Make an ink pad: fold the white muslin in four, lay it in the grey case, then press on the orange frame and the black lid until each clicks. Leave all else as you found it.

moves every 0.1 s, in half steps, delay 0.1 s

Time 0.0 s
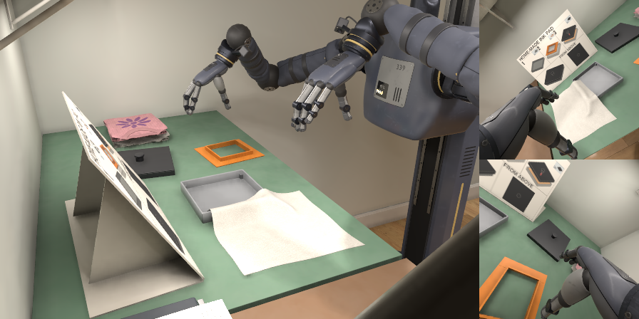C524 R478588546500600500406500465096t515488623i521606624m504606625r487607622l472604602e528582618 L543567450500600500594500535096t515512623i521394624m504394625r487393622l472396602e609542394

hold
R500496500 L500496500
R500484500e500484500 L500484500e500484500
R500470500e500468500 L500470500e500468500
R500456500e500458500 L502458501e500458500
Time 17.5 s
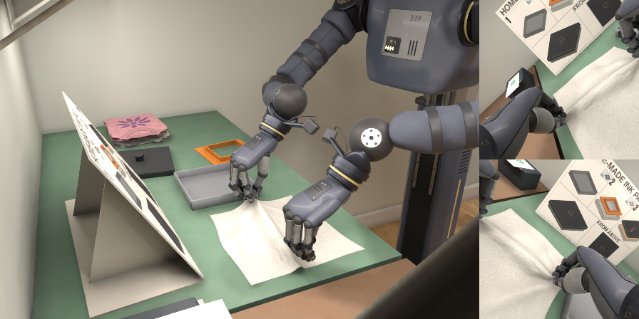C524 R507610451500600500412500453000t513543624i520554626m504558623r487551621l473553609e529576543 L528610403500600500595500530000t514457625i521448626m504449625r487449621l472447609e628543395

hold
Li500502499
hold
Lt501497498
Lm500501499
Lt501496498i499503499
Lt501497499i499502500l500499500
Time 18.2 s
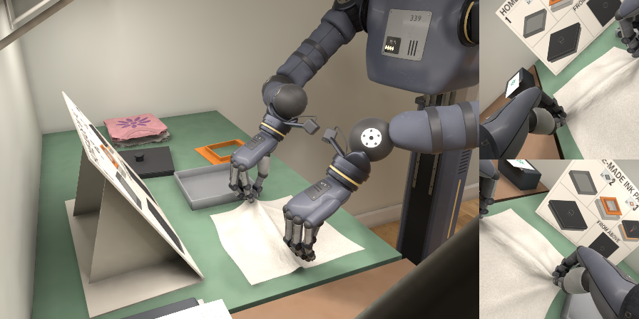C524 R507610451500600500412500453000t513543624i520554626m504558623r487551621l473553609e529576543 L528610403500600500595500530000t514457624i522448625m504449625r487449621l472447609e628543395

Lt501506500i500494501m499492501r499492501l499492501
Lt501519501i501487500m499481501r500481501l499482501
Lt500525500i501477499m500478500r500478500l500478500
Lt500519500i499481499m500483500l501484499
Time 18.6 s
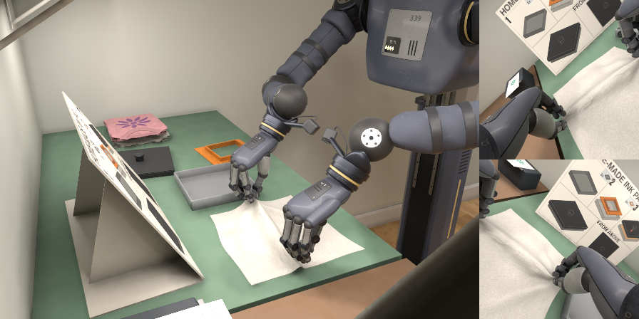C524 R507610451500600500412500453000t513543624i520554626m504558623r487551621l473553609e529576543 L528610403500600500595500530015t515469625i522441627m503436626r487436622l471434610e628543395

Li499487499r500491499l501491499
Lm500496500
hold
hold
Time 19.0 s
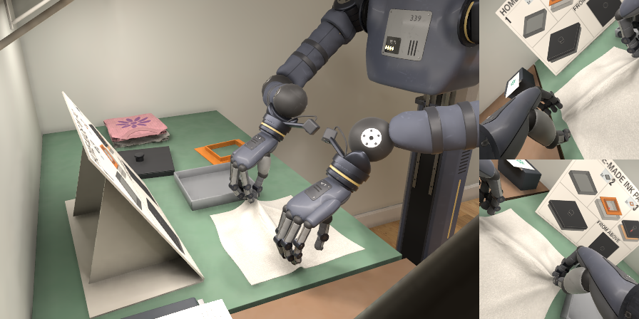C524 R507610451500600500412500453000t513543624i520554626m504558623r487551621l473553609e529576543 L528610403500600500595500530045t515483624i521423625m504423625r487423621l472421609e628543395

hold
L499502502
L495510509
L491518516
L489526515
L492530512
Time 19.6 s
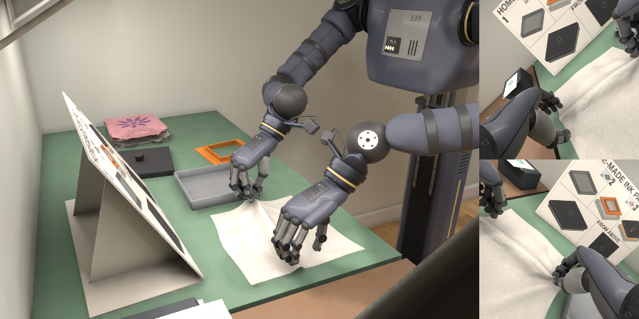C524 R507610451500600500412500453000t513543624i520554626m504558623r487551621l473553609e529576543 L527612404500600500595500530045t515483624i521423625m504423625r487423621l472421609e627544395

L496528507
L500522500
L502512501
hold
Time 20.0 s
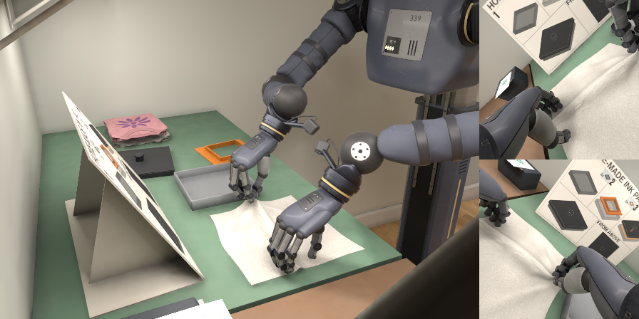C524 R507610451500600500412500453000t513543624i520554626m504558623r487551621l473553609e529576543 L526618406499600500595501530045t515484624i521424625m504424625r487423621l472421609e625547397

hold
L500506500t501500500
L500504500t501495500i500504500m500504500r500504500l500505500
Li500505500
Li500505500m500505500r500504500l500505500
L502504501t500495500i500505500m500505500r500504500l500505500
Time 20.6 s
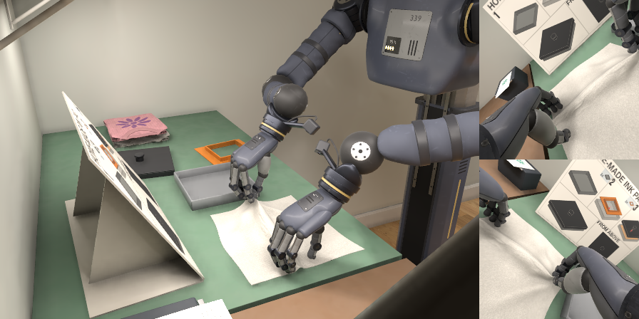C524 R507610451500600500412500453000t513543624i520554626m504558623r487551621l473553609e529576543 L526618406499600500595501530042t515482624i521425625m504425625r487426621l472425609e625547397

Li500506500m500505500r500504500l500505500
Lt500495500i500506500m500505500r500504500l500505500
Lt500495500i500507500m500505500r500504500l500505500
Lt500494500i500508499m500505500r500504500l500505500
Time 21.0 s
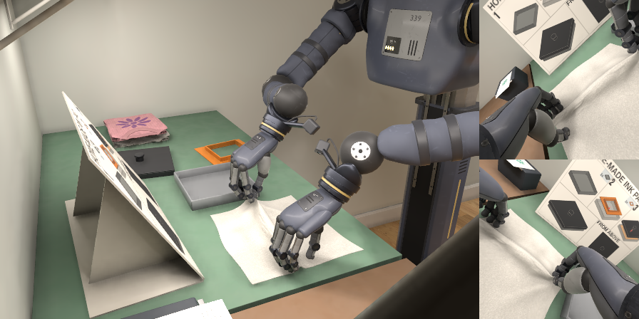C524 R507610451500600500412500453000t513543624i520554626m504558623r487551621l473553609e529576543 L526617406499600500595501530034t515479625i521428626m504431625r487431621l472431609e625547397

Lt500494500i500503499m500505500r500504500l501505500
Lt500494500m500505500r500504500l501505500
Lt500493500m500505500r500504500l500505500
Lt501493500m500505500r500504500l500505500
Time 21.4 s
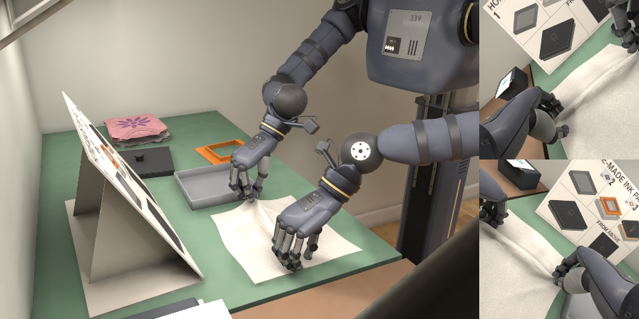C524 R507610451500600500412500453000t513543624i520554626m504558623r487551621l473553609e529576543 L526617406499600500595500530025t514474625i521432625m504438625r487436621l473437609e625547397

Lt501492499m500505500r500504500l500505500
Lt501496499m500505500r500504500l500505500
Lm500505500r500504500l500505500
Lm500506500r500504500l500505500
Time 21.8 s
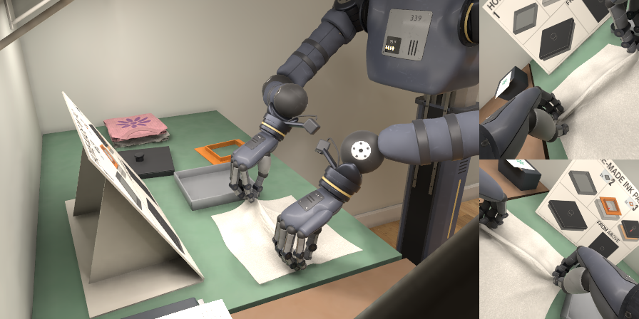C524 R507610451500600500412500453000t513543624i520554626m504558623r487551621l473553609e529576543 L526617406500600500595500530020t515472625i521432625m504443626r487441621l472444609e625547397

Lm500506499r500504500l500505500
L503504499500498500500m500504499r500505500l500504500
Lt500491498i500503499m501502499r501500500l500494500
Lt501485496i500507498m501502498
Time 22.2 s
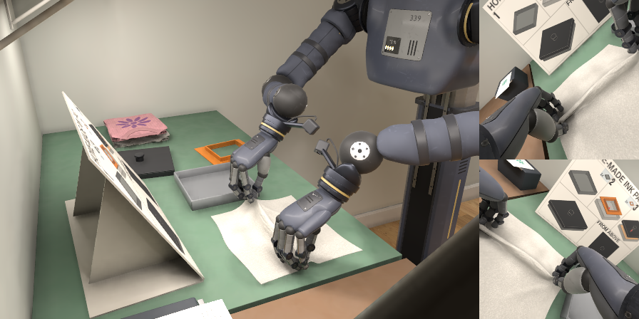C524 R507610451500600500412500453000t513543624i520554626m504558623r487551621l473553609e529576543 L525617406500600500595500531015t515470625i521432625m504448625r487446621l472450609e625547397

L500504500t501481494i500509498m500504498r500499500
Lt501486495l500499500
Lm500504499
Li500502500r500501500l500501500
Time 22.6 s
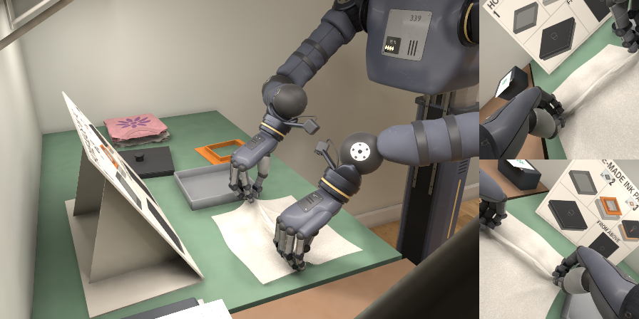C524 R507610451500600500412500453000t513543624i520554626m504558623r487551621l473553609e529576543 L526618406500600500595500531000t517456621i521440623m504450624r487445621l472443609e625548397

Lt500494498l501501500
L502496501t500493498i500503500m501505499r500501500
L502486501r500501500l500502500
L500474500t500492497i500503499m500506498r500502500
L500466500i499504498r500502500l500502500e500478494
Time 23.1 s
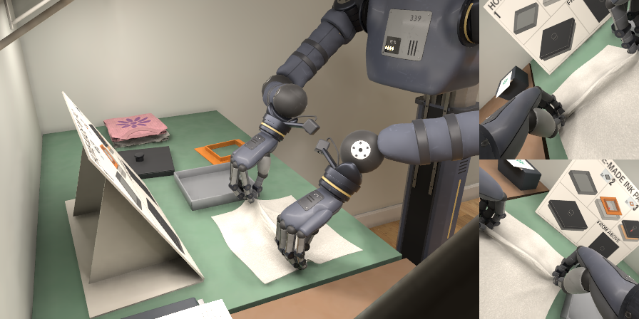C524 R507610451500600500412500453000t513543624i520554626m504558623r487551621l473553609e529576543 L526617406500600500595500531000t517455621i521441624m504450625r487447621l473445609e625547396

L500470500i499504499m500506497r500502500
L500478500
L500490500
Lt500492497l500501500
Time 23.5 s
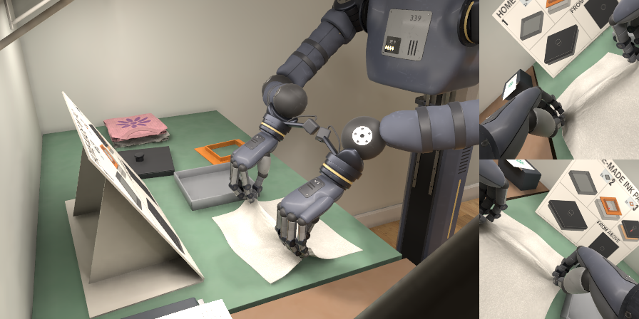C524 R507610451500600500412500453000t513543624i520554626m504558623r487551621l473553609e529576543 L526611406500600500595500531000t517455621i520441624m503452625r487449621l473447609e626544395

hold
Li500505498
R500498500 L500498500m501505498r500501500
R495490496499500502500 L497490497499500502500
R490476493499500504500 L490476493497500503500
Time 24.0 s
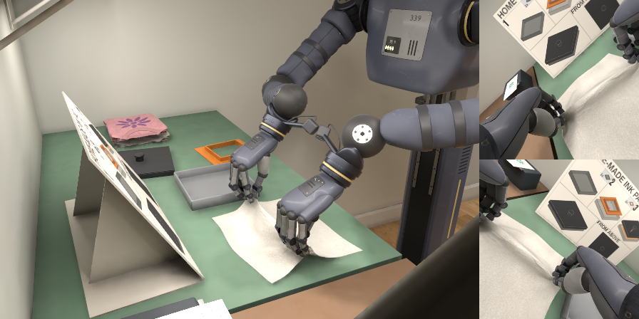C524 R507610451500600500412500453000t513543624i520554626m504558623r487551621l473553609e529576543 L526610406500600500595500531000t517454621i521441624m504452625r487450621l472448609e626543395

R483456486498500508500 L481456486496500507500
R475440480495500511500 L473440479495500511500
R467434473493500515500 L467434473493500515500
R459434469493500517500e482462476 L461434469493500517500
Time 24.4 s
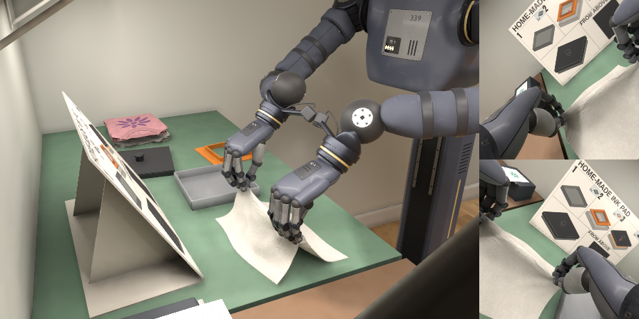C524 R502600447494600497412493453000t513543624i520554626m504558623r487551621l473553609e527572540 L521600402493600496595508531000t517454621i521441624m504452625r487450621l472448609e626541395

R456438466492500520500 L458438466492500520500
R453444462490500524500 L453444462490500524500
R450450459488500526500 L450450459490500526500
R452458460487500527500 L452458460487500527500e489498503
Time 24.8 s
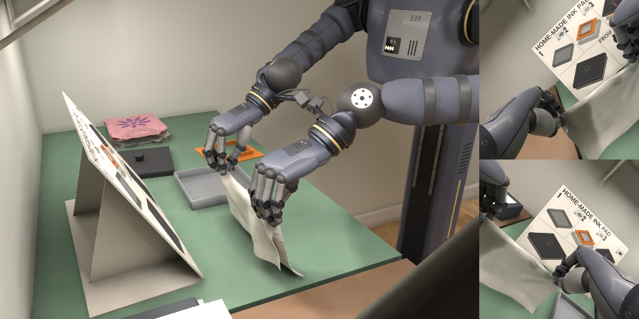C524 R492587439478597491414476454000t513543624i520554626m504558623r487551621l473553609e524565535 L511587394477597490592524530000t517455621i521441624m504452625r487450621l472448609e624539395

R464480468487500529500 L464482466487500527500e499514504
R481506480487500529500 L482506478487500529500
R506538494488500526500 L506538495490500526500
R529560509492500520500 L528558511491500522500
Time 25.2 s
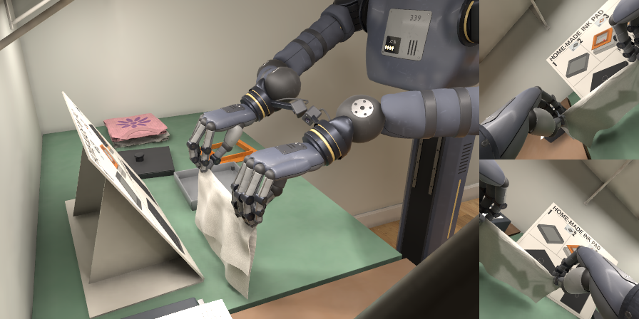C524 R485584432459589482422455458000t513543624i520553626m504558623r487551621l473553609e525563532 L504584387458589481585545526000t517455621i521441624m504452625r487450621l472448609e624542396

R543564517492500519500e516546528 L543564517492500519500
R549556524493500515500e516540528 L552556522493500515500
R557540526495500509500e517536526 L559542527495500509500
R564526528e516532522 L567526527
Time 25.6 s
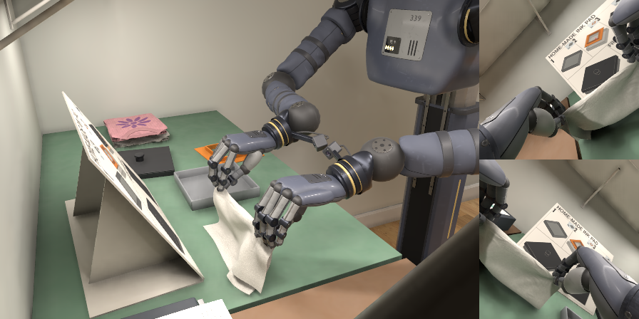C524 R494597436448582477428443460000t513543624i520553626m504558623r487551621l473553609e528573538 L513597391448582477579556524000t517455621i521441624m504452625r487450621l472448609e635557399

R568518530e515530519 L568518530
R570516530e517526518 L568516530
R566522529e518526516 L564522528
R561528527e521526515 L561526527
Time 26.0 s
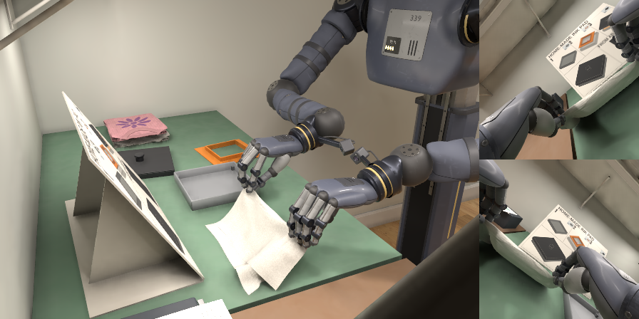C524 R509601442447582476428442461000t513543624i520553626m504558623r487551621l473553609e532579543 L527601398447582476578557524000t517455621i521441624m504452625r487450621l472448609e648560400

R555534525e523526513 L557534526
R552538522e523524513 L552538522
R552540522e524524512 L552542522
R552538522e524524512 L552540520
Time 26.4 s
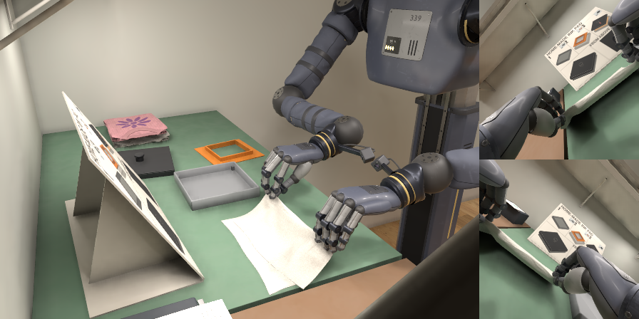C524 R521608448447582476428443461000t513543624i520553626m504558623r487551621l473553609e537585546 L539608403447582476578557524000t517455621i521441624m504452625r487450621l472448609e659561402

R552530522e524520512 L552532522
R552524522e522518509 L550522522
R542514519 L542512519
R529506513 L529506513i500505499
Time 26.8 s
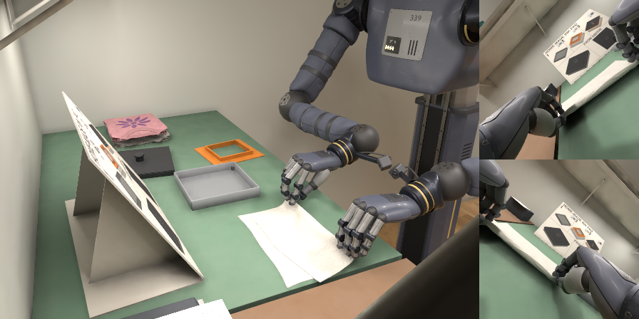C524 R531614452448582476428443461000t513543624i520553626m504558623r487551621l473553609e542589549 L549614407447582476578557523000t517455621i521441624m504452625r487450621l472448609e667562404

R515502507t503509496i500493497m500502501r500504501l499503501 L515502507t499498499i500502500m500499499r500496501l499496500
Rt502495499i501505499m500506501r500509500l499507501 Lt498509502i500497501m500489500r500488501l500492500
Rt502485500i501515500m500508501r501510500l499513500 Lt498517503i500493501m500486500r500484500l500486500
Rt502483501i500513499r501509499l501511499 Lt497518503m501486500l500490500
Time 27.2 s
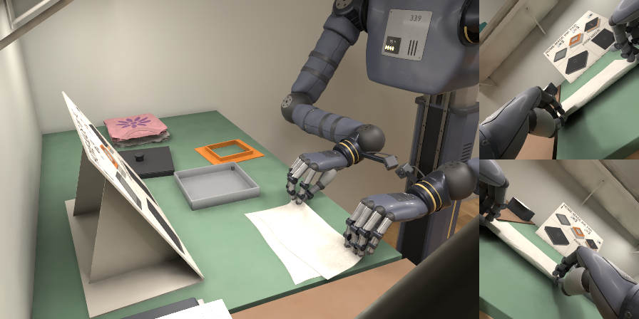C524 R535615454448582476428443461003t514541623i521556625m504562624r487557621l472558610e543591549 L553615409447582476578557524001t517459622i521439625m504446625r487442622l472442609e670560405

Rt501488501i500508500r500508500l501507500 Lt499511501m500490500l500492500
Rt500496501i500501500l501504500 Lt500504500m500495500
hold
hold
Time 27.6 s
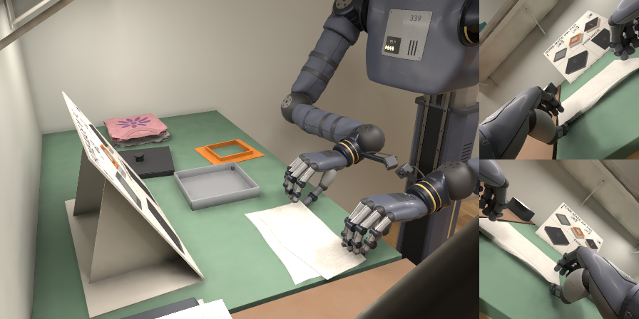C524 R534615454448582476428443461024t515527625i521567626m504566625r488566621l473568609e543591549 L553615409448582476579557523024t515473624i521434625m504434625r487433622l472432609e670560405

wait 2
R509498505t500494500i500506500m500505501r500506500l500505500 L509498505t500505500i500494500m500494500r500494500l500494500
R520492510t500492499 L519492508
R531482514l500504500 L530484511
R533474514501500498500t500498500 L533478514501500498500t500502500
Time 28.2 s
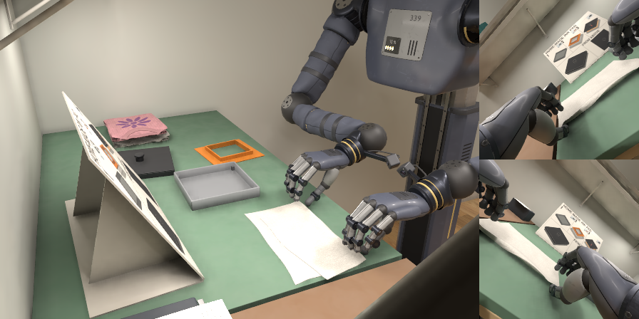C524 R536614455448582476428443460032t515523625i521571626m504570625r488571621l473573609e544591550 L555614410448582477579557524032t515476624i521429625m504429625r487429622l472427609e672559405

R522468509506500487500 L522474509505500491500
R504464501511502478500t500497501i500504500m500505500r500504500l500504500e492490485 L508468502507500483500
R485460493513500473500t500495500i500506500m500507500r500506500l500507500 L494460494510500476500
R476462488513498471500 L486456485511500472500
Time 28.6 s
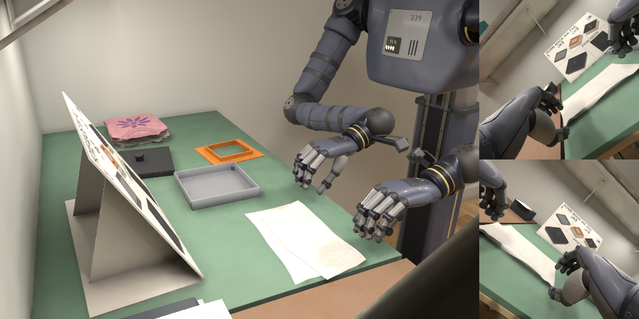C524 R541608457455587480424451459038t515520625i521573626m504573626r488574621l473575609e545591548 L560609412453586479582552525035t515478624i521428626m504428625r487427622l472426609e674552402

R478472489513486479500r500503500 L478452470513504473500
R484486491509472490500 L471450451512508474500
R483494493508466496500 L464450434510512480500
R483496493508466496500 L460456425509512484500
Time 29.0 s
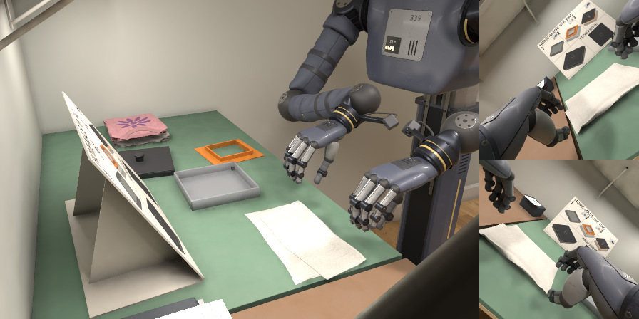C524 R538602455469594485421466449047t515516624i521578626m504578626r487579621l473581609e540588547 L557600407468594486590534527035t515478624i521428626m504428625r487427622l472426609e669543397

R481496492509466497500e459474523 L464462428507512485500
R480498490509464497500 L469466438506510487500
R480500490508464496500 L478476457505508491500
R480500492508466494500 L487484475504504495500
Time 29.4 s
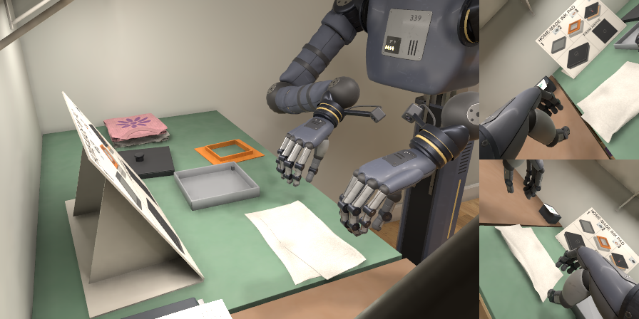C524 R534601453477596485439473426047t515516624i521578626m504578626r487579621l473581609e532582552 L549591390480598495596520520035t515478624i521428626m504428625r487427622l472426609e662539395

R480498490508466494500 L495492490501502496500
R478500489508466496500
R480500490508466496500
R480500490508466496500
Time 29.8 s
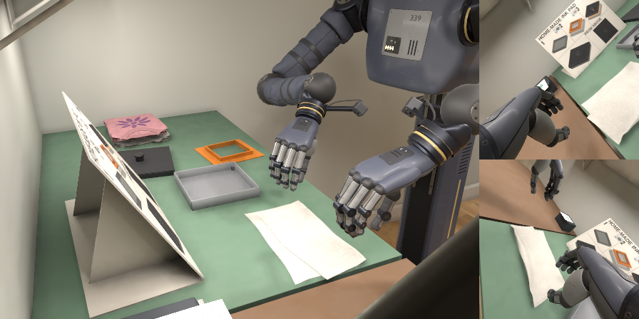C524 R530602451484598486459480411047t515516624i521578626m504578626r487579621l473581609e525576555 L547588387483599497597517518035t515478624i521428626m504428625r487427622l472426609e659539394

R478500489508466496500
R478500489510466495500
R481500488510466495500e473458492
R481500488508466496500
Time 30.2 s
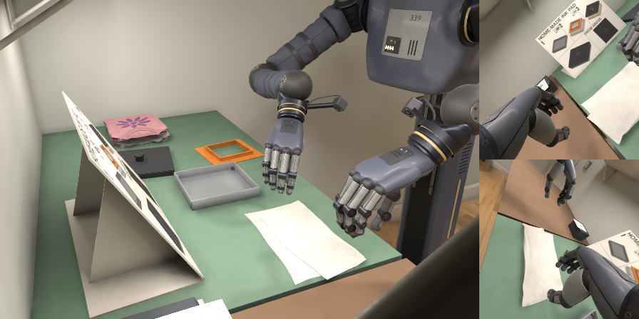C524 R526602448490599489483487402047t515516624i521578626m504578626r487579621l473581609e519569556 L547588387483599497597517518035t515478624i521428626m504428625r487427622l472426609e659539394

R480500490508466496500
R480500490508464494500
R481500488508464494500
R481500488508466496500
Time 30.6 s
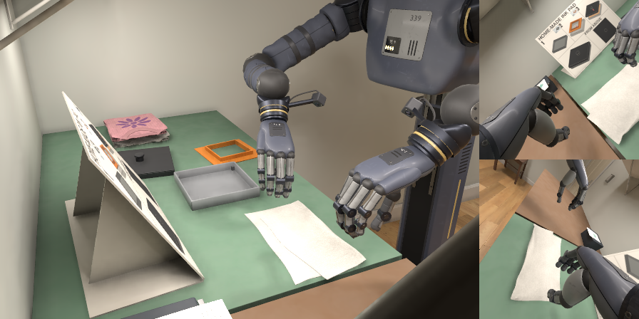C524 R521602446496600494509494401047t515516624i521578626m504578626r487579621l473581609e515561552 L547588387483599497597517518035t515478624i521428626m504428625r487427622l472426609e659539394

R483500488507468498500
R484500491507472498500
R489500495505480497500
R493500496503488499500
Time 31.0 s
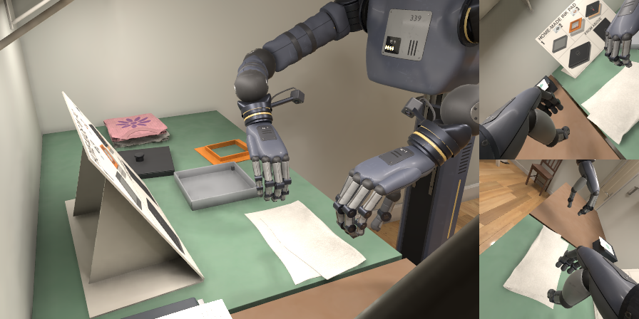C524 R518602443499600499532499405047t515516624i521578626m504578626r487579621l473581609e515557545 L547588387483599497597517518035t515478624i521428626m504428625r487427622l472426609e659539394

hold
R500500500500498500500
hold
R499500502
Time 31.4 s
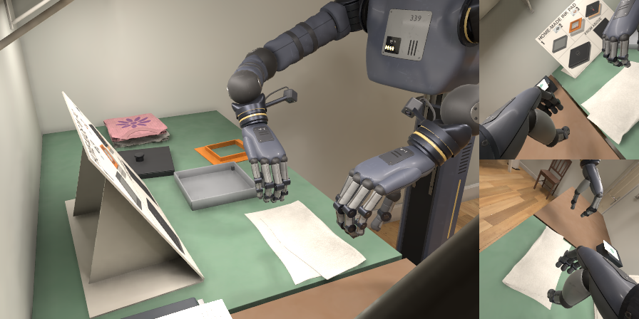C524 R517602443500600500537500407047t515516624i521578626m504578626r487579621l473581609e516557543 L547588387483599497597517518035t515478624i521428626m504428625r487427622l472426609e659539394

R500500500
R505502491
R512506481
R522512463
R531518447
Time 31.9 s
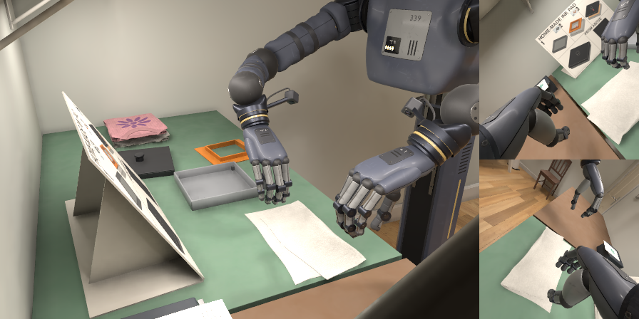C524 R518603441500600500537500407047t515516624i521578626m504578626r487579621l473581609e517557541 L547588387483599497597517518035t515478624i521428626m504428625r487427622l472426609e659539394

R539522437
R541524435e533492433
R541522435e533480435
R536520438500500500500e537474434
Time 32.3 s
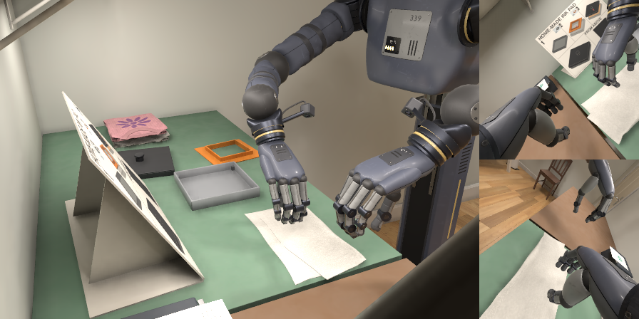C524 R525607430500600500537500407047t515516624i521578626m504578626r487579621l473581609e524557528 L547588387483599497597517518035t515478624i521428626m504428625r487427622l472426609e659540394

R527522452e534480446
R518524468e527488467
R509526484e519496479
R504526493e514502488
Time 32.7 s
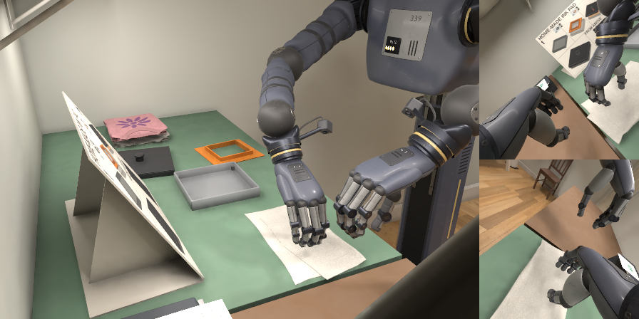C524 R532612418500600501537500407047t515516624i521578626m504578626r487579621l473581609e531552516 L548589387483599497597517518035t515478624i521428626m504428625r487427622l472426609e659540394

R503524499
R503520499
R500512500
hold
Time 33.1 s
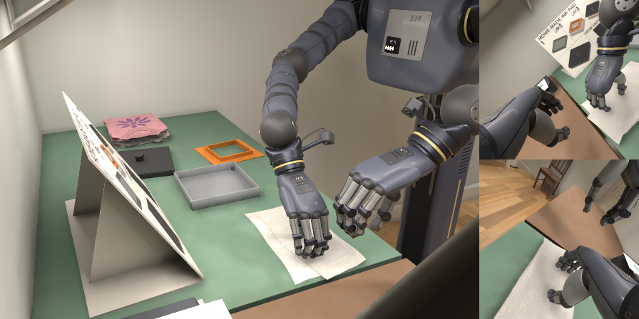C524 R533617416500600500537500407047t515516624i521578626m504577625r487579621l473581609e534553514 L547588387483599497597517518035t515478624i521428626m504428625r487427622l472426609e659540394

hold
Rt501500500m499502500
Ri499501500
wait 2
Ri500501500
hold
R497502501i500502500m500502501
R494502500500502500500
R488502498500504500500
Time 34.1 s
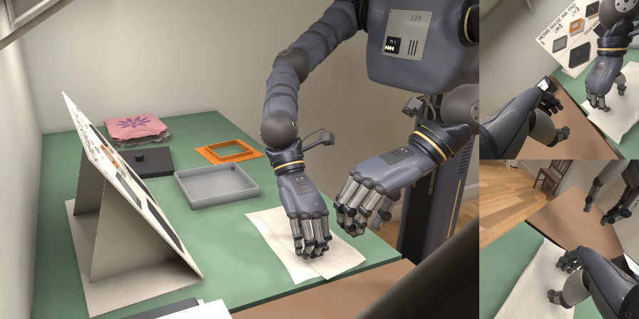C524 R533617417500600500538500407048t515516624i521578625m504578625r487579621l473581609e534553514 L548588387483599497597517518035t515478624i521428626m504428625r487427622l472426609e659540394

R482502498500506500500
R476502497502508501500i500499500
R474504496502510501500
R473504498500510500500
